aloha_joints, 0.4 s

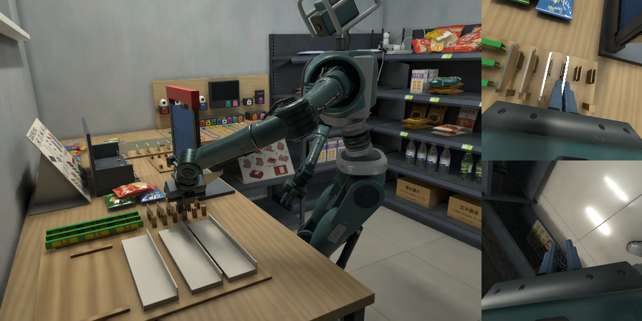R joints 1 47 -73 87 -27 -48 1, 260 -303 557, 52 -15 -84, -85 -15 -50, 17. L joints 58 74 -81 78 -60 46 -65, 494 427 843, 37 -44 -82, -77 -64 0, 3. Torso joints 412. Base. Camera 76 1333 1274, 23 -93 -28, -97 -23 -4
[1.004, 1.283, -1.406, 1.357, -1.041, 0.811, -1.142, 0.02, 0.018, 0.819, -1.276, 1.527, -0.469, -0.836, 0.018, 0.16, 0.412, 0.000, 0.000, 0.000]

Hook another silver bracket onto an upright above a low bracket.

[1.087, 1.360, -1.384, 1.485, -1.125, 0.888, -0.993, 0.00, 0.018, 0.819, -1.276, 1.527, -0.469, -0.837, 0.018, 0.16, 0.412, 0.000, 0.000, 0.000]
